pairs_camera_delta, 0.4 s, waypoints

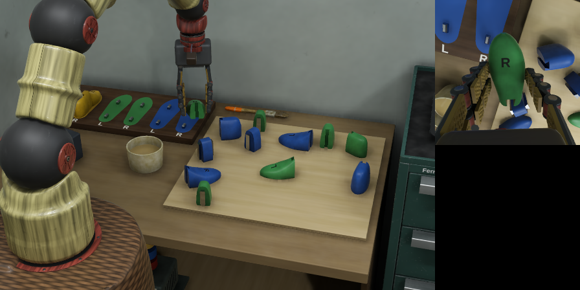R -58 -105 1923, 3 88 48, 100 -4 1, 51. Base. Camera 1822, -2 -85 -53

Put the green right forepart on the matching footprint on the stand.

position x=-120 y=-55 z=+101 rotation rx=+0.3 ry=+12.9 rz=+8.6 grip=-9 | base forward=+0 left=+0 turn_left=+0.0
